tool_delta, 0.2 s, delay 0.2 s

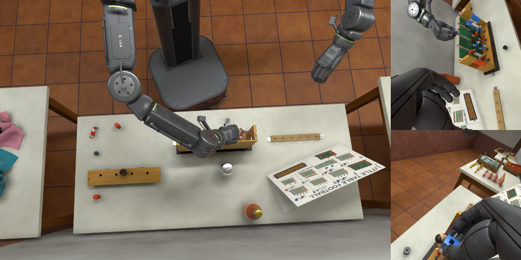R 113 1052 232, -3 95 31, 98 -3 19, 9, tips 12 27 104, 18 49 106, 4 48 105, -11 44 102, -24 45 91. L 442 956 415, 21 94 -27, 78 0 62, 50, tips 13 -8 105, 18 -71 105, 3 -71 105, -11 -71 102, -23 -73 92. Base. Camera 1946, 0 98 21, 100 0 0

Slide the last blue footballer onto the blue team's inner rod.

R497499509500500500491t499518494i499490496m500495498r500496498l502500500 L500500500500500500501t500501500i500500500m501500500l500500500 B500500500
